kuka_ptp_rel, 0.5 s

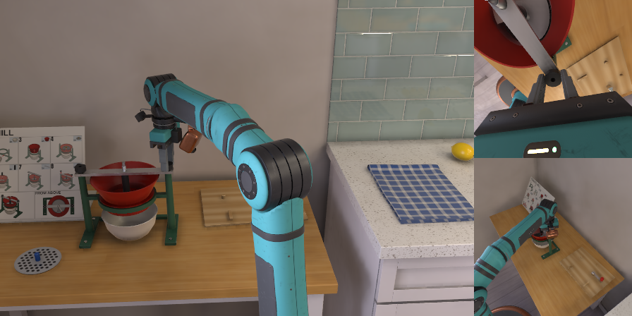R joints -17 3 91 0 86 136, 668 181 231, 0 0 -100, 87 -49 0, 30. Camera -683 284 902, 88 -20 -44, -23 -97 0

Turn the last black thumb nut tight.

PTP_REL {A1 -0.08, A2 -0.06, A3 -0.03, A4 -0.09, A5 0.05, A6 -22.37}
GRIP(45.3)
